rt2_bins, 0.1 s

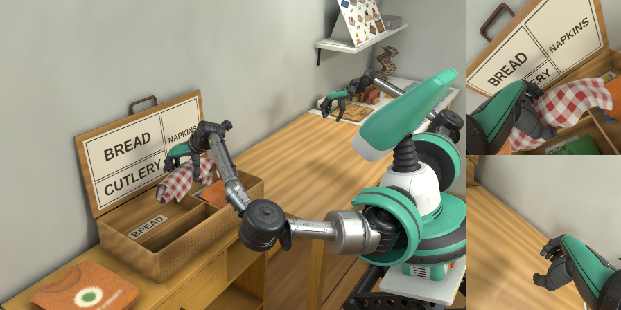R 530 -467 1000, 9 0 -100, 100 2 9, 41, tips 15 19 124, 21 75 125, 4 75 125, -12 75 122, -28 77 109. L 686 257 1019, 11 0 -99, -99 1 -11, 62, tips 15 -2 124, 21 -80 125, 4 -78 126, -13 -75 122, -28 -90 109. Base. Camera -155 1133 1712, 53 -71 -46, -80 -60 0

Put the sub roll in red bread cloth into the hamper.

0 128 128 128 128 128 128 146 128 128 128 128 128 128 128 128 128 128 128 128 128 128 128 132 137 127 128 128 127 128 128 128 128 128 128 128 128 128 128 128 128 128 128 128 128 128 128 128
